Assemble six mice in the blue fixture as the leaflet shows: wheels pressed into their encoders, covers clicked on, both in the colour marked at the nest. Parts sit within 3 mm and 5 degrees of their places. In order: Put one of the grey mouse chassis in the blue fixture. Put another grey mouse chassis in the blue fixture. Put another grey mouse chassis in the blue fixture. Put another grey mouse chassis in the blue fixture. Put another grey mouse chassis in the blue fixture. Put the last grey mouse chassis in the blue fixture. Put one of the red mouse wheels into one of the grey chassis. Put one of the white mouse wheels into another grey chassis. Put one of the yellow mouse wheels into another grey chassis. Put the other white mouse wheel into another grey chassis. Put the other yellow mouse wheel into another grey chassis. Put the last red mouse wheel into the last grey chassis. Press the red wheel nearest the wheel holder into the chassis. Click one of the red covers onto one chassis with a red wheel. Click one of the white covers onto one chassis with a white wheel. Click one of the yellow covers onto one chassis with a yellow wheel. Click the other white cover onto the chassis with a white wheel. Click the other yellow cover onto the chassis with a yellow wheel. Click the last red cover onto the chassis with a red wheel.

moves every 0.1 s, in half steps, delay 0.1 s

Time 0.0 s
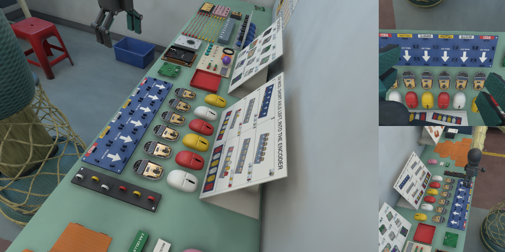C549 R456582401500600501553499585112e411517290

hold
B500500505
B500500519
R500500503 B500500537
B500500551
B500500560
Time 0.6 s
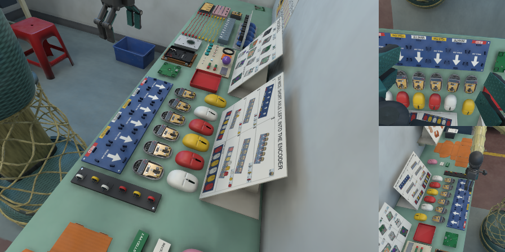C549 R455582411500600501546499589112e417517295

R500500503 B500500563
B500500560
B500500550
B500500536
R499498496 B500500518
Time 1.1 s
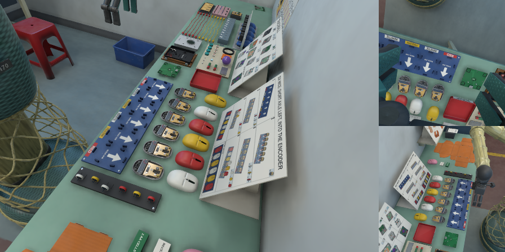C549 R448582440500600501527500596112e436517319

hold
hold
R501500499
hold
R500500500
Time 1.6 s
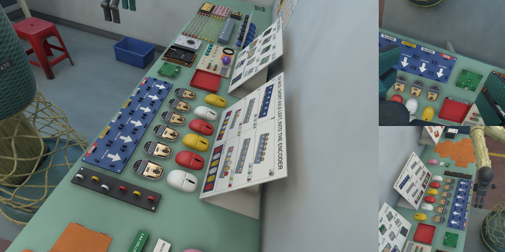C549 R448582441500600501525499597112e438517322

hold
hold
hold
R525524497501500504500
R552550493501500507500
R571568489503500509500
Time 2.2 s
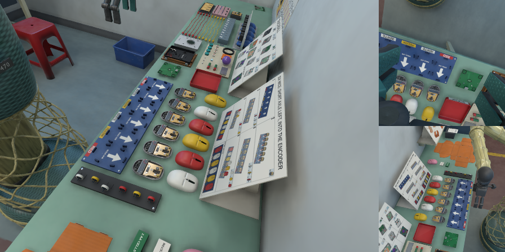C549 R449584441499600501525499597112e439519322

R575574491504500510462
R575574491504500510500
R579576489503500509500
R581578491503500509500
R578576491503500509500
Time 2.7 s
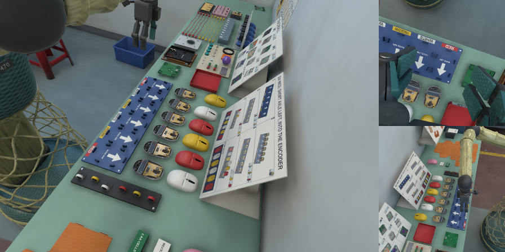C549 R470603438489599504525499597074e447536321

R578576491503500509500
R579576489504500510500
R579576489504500510500
R579576489503500509500
R578574491503500509500
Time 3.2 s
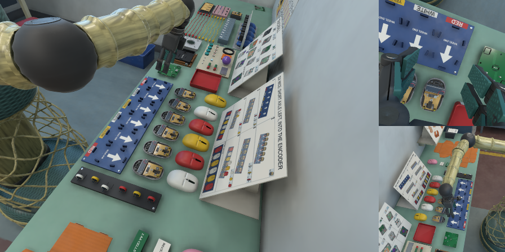C549 R491624435479598507525499597074e452556324

R575570491503500509500
R565564492501500507500
R552552493501500504500
R538536496501500501500
R527522496501500501500
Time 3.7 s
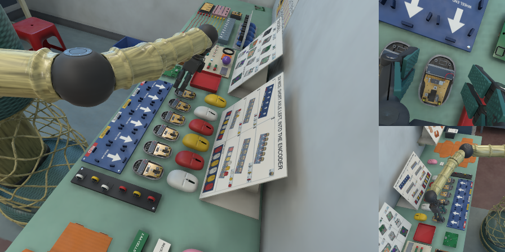C549 R510642433471595508525499597074e455572334

R513510499
hold
R500498500
hold
R500502500
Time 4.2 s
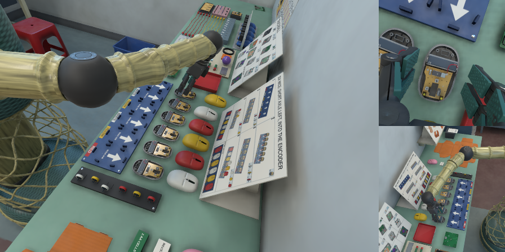C549 R513645433470595509525499597074e455575336

R501516501
R503528500
R500532500
R500528500
R500520500
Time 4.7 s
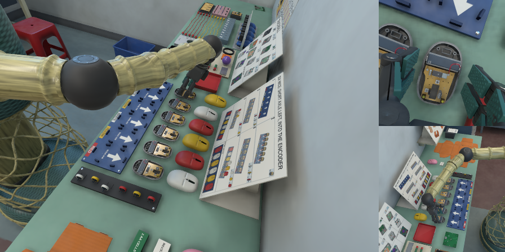C549 R514650433470595509525499597074e455578337

R500512500
hold
hold
R500498500500502500484
hold
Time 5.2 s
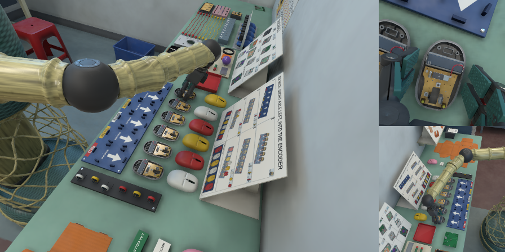C549 R514654433470595509525499597074e455579337

R499500501500500500500
hold
hold
R500500500500500500493
R500500500500500500504
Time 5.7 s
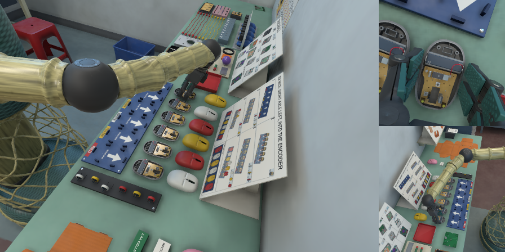C549 R514653433470595509525499597063e455579337

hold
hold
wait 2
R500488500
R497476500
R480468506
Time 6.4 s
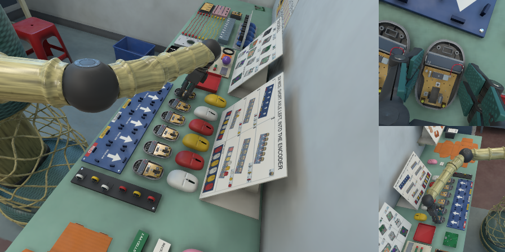C549 R514653433470595509525499597063e455579337

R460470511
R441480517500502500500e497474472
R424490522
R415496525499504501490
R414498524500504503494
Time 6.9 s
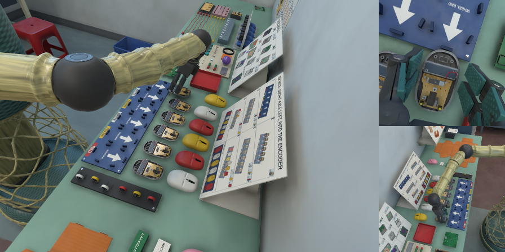C549 R501647436471595509526499597063e455573331

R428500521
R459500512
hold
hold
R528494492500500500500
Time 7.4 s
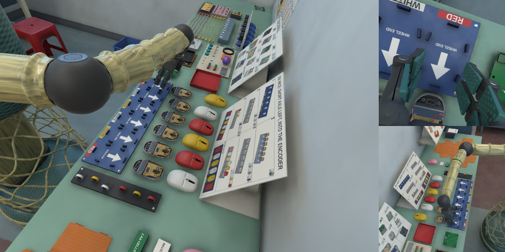C549 R487646440470595510528499596057e455571328

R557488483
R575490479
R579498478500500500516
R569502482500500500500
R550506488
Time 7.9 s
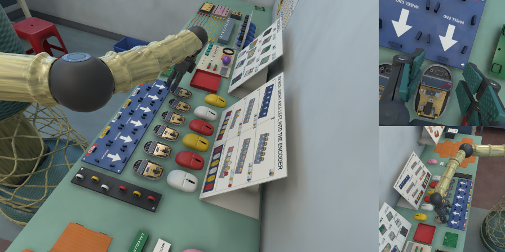C549 R502645436470595510528499596064e455573331

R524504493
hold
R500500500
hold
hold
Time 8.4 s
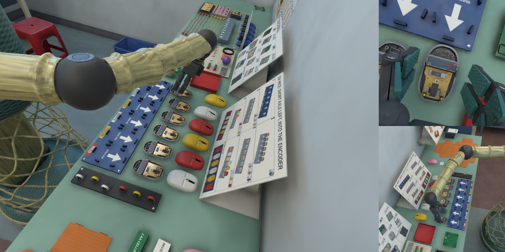C549 R508645434470595510528499596073e455574334

hold
R501514501500498500500
R503528500
R503534500
R500528500
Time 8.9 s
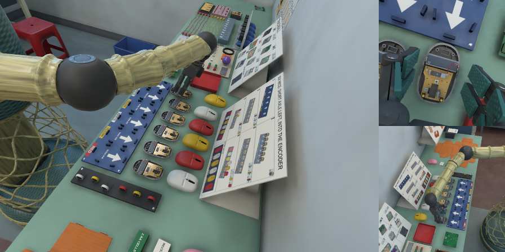C549 R509649434470595509527499596073e455576334

R499520501
R499512501500500500500
hold
R500500500
R500498500500500500484
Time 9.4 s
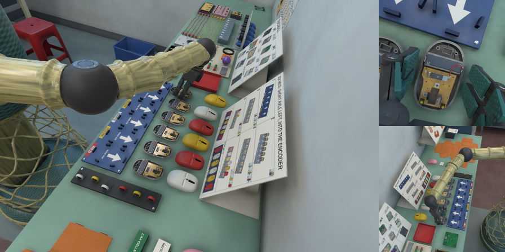C549 R509654434470595509527499596073e455579335

hold
R500500500
hold
hold
R500500500500500500493
R500500500500500500504
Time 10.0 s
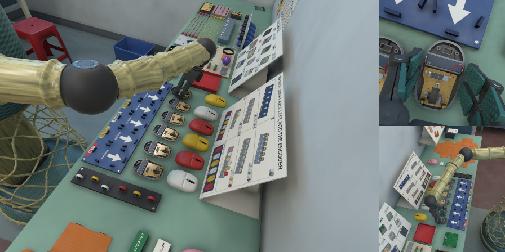C549 R509653434470595509527499596063e455579335

hold
hold
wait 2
R500488500
R496476501
R477468506
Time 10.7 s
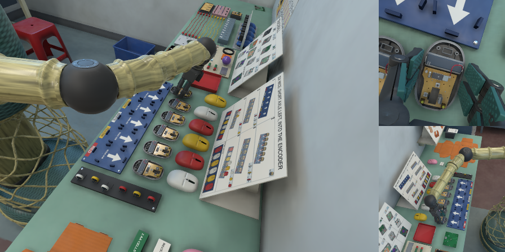C549 R509652434470595509527499596063e455578335

R453468512
R426478519
R409490525
R409496525500502503500e497480480
R421500522e497484486
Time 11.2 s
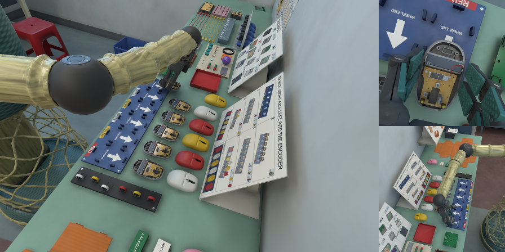C549 R492646439470595509527499596063e455573329

R438502517e499494490
R455504511e500502494
R476502507
R491502503500500500500
hold
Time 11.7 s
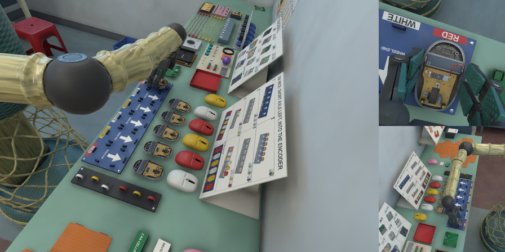C549 R479647442469595509528499596063e454571327

R500500500
hold
R501506501
R501512501500502500500
R500516500
R500516500
R500512500
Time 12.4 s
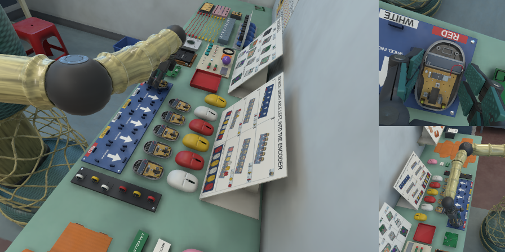C549 R479649443469595510529499596063e455572328

R500508500500500500510
R500504500500500500508
hold
hold
hold
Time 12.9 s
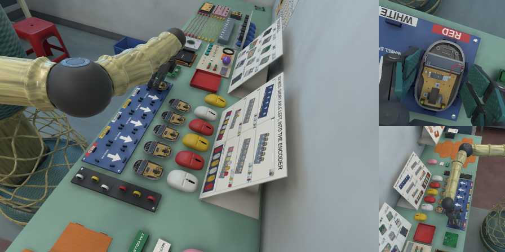C549 R479651443469595510529499596071e455573328

hold
R500482500
R503466497
R519462479
R537468458500502500500
R557480441500504500500
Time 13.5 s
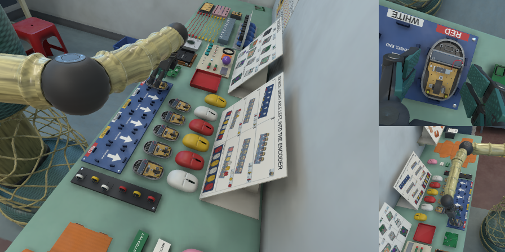C549 R482645440470595510529499596071e454570326

R564492431500504500500
R567498428500504500500
R567500428500506500500
R563502435
R553506445499504499500
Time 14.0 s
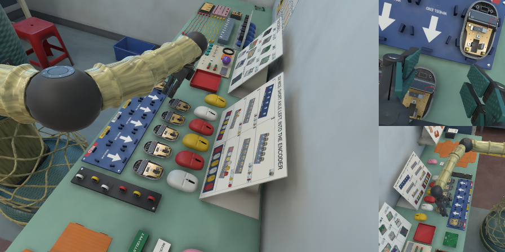C549 R500643421470595512533499594071e453570316

R540510458
R527514470
R513510485500500500500
hold
hold
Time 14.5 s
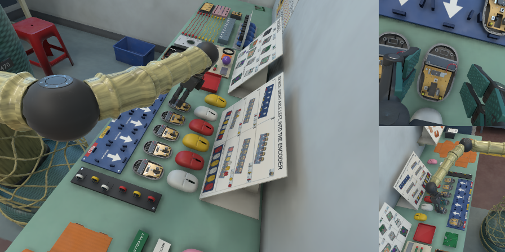C549 R508646413470595512535499594071e453573312

hold
hold
R500516500
R500530500
R500534500500502500500
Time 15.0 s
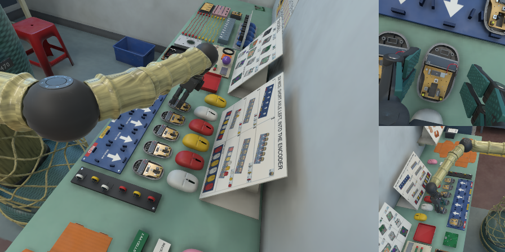C549 R508648413470595512535499594071e453573312

R500526500
R500518500
R500512500
hold
hold
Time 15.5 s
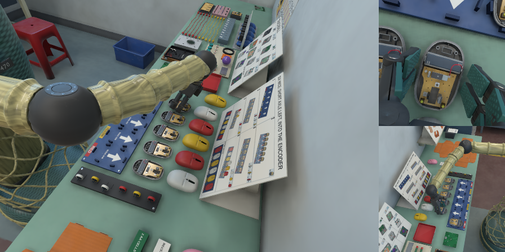C549 R508654412470595512535499593071e453577313

R499498501500500500486
hold
hold
R500500500
hold
R500500500500500500493
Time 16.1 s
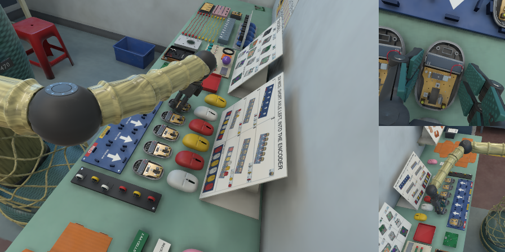C549 R508653413470595512535499593063e453577313

R500500500500500500504
hold
hold
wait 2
R500488500
R496476501
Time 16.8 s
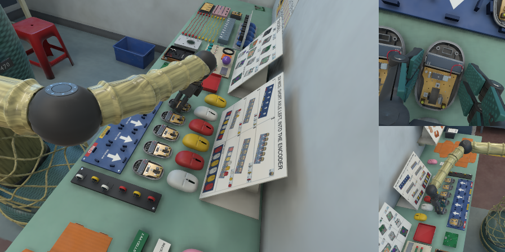C549 R508653413470595512535499593063e453577313

R480468506500498500500
R460470511
R441478517500496500500
R424488522500494500500
R414496526
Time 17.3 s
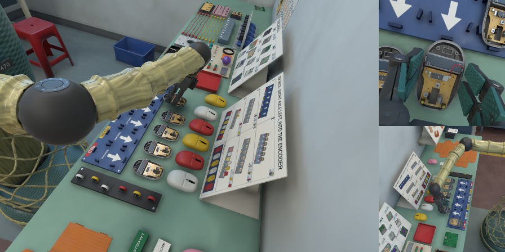C549 R500647415471595512534499594063e452572310

R415500525499496501500e496482490
R424500522500494503500
R435500519
R448502515501498501500
R460504511500498500500
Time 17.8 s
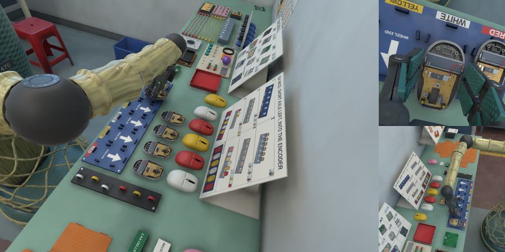C549 R479646421470595510530499595063e451569307

R480502506
R494502503
hold
hold
R499504501
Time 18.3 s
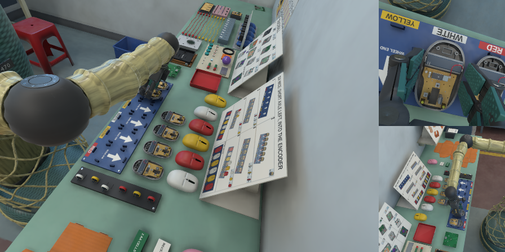C549 R474647422470595510529499596063e451569307

R499510501501500501500
R500516500
R501516499
R500512500
R499508501500500500510
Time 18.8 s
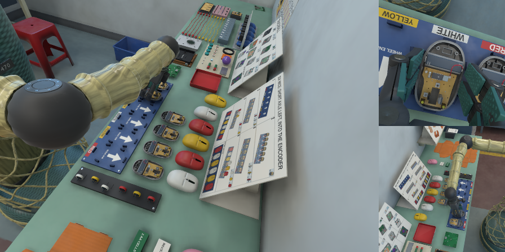C549 R473650422469595510529499596063e451571307

R500504500500500500508
R500502500
hold
hold
hold
R500482500
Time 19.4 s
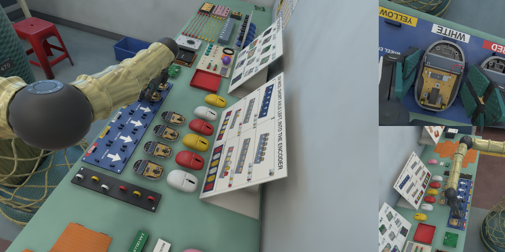C549 R473651422469595510529499596071e451571307

R503466497
R520462477
R540468458500498500503
R557480441
R564492431500498500500
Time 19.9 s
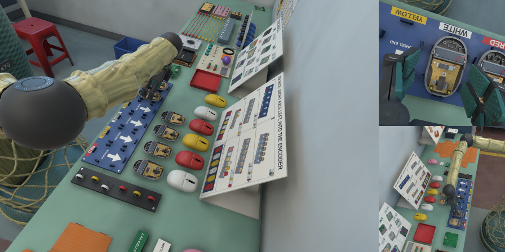C549 R478644418470595510528499596074e450568303

R567498428
R567500428499496499500
R560502435
R551506444
R540510458
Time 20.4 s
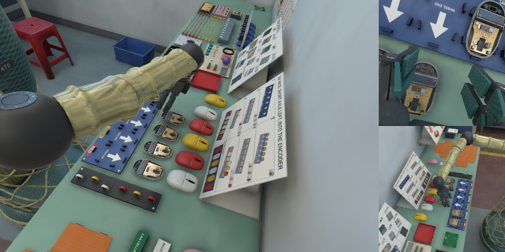C549 R495643399470595510526499597074e448569295

R527514470499498501500
R514510486
R506502497499500499500
hold
hold
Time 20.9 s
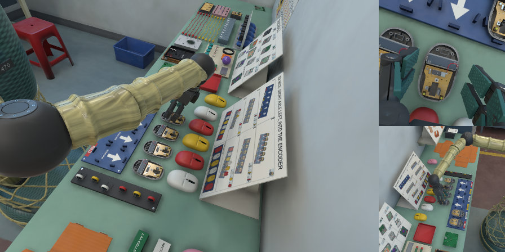C549 R502646392469595509525499597074e448571294

R500516500
R500530500
R499532501
R499526501
R499520501
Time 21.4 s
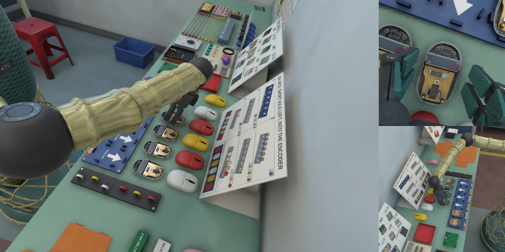C549 R502650392469595509526499597074e448573294

R500512500
hold
hold
R500500500500500500483
hold
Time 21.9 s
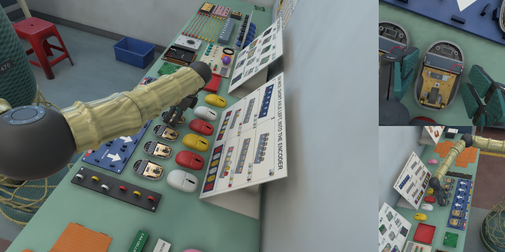C549 R502653392469595509526499597074e448575295

hold
hold
hold
R500500500500500500493
R500500500500500500504
hold
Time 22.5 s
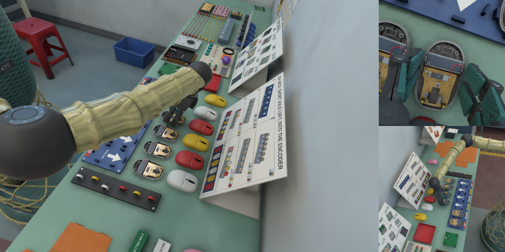C549 R502653392469595509525499597063e448575295

hold
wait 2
R500488500
R496474501
R480468506
R459472512
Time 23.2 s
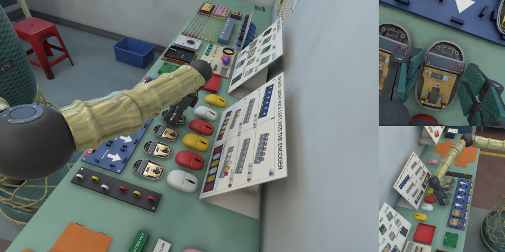C549 R502651392469595509526499597063e448573294

R439482518500502500500
R424490522
R415494525501502501500
R415498525501502501500
R422500524
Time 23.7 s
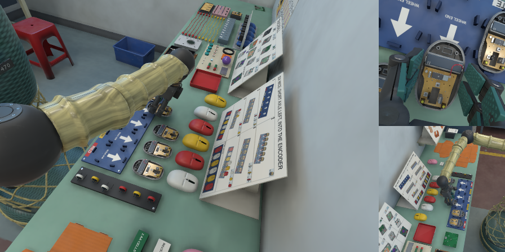C549 R485646397470595509527499596063e446569289

R435502519500502503500
R450504515
R463504511500502500500
R480502506500502500500
R491500503
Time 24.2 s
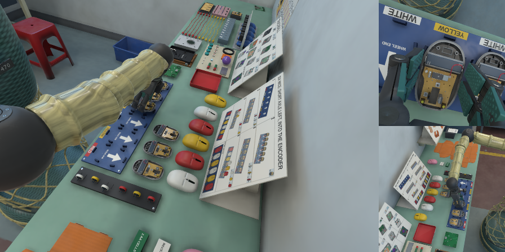C549 R469647402470595510528499596063e445567287

hold
hold
R500506500
R500512500
R501516501
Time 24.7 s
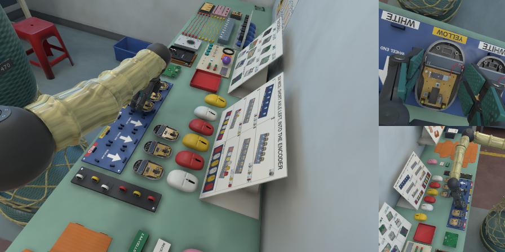C549 R468647402470595510529499596063e445568287

R501514501
R499512501
R499510501500500500510
R500504500500500500508
hold
